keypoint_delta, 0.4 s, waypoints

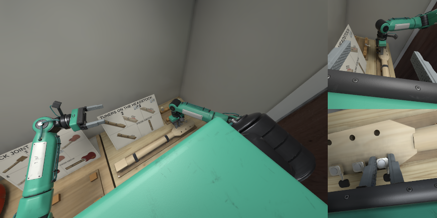R 112 774 442, 16 96 -25, -85 0 -53, 21. L -318 449 328, 89 14 43, 44 -14 -89, 110. Base. Camera 1704, 0 78 62, 100 0 0

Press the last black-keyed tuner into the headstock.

R500510499482500490517500512 L500500500499500499499500499 B500500500
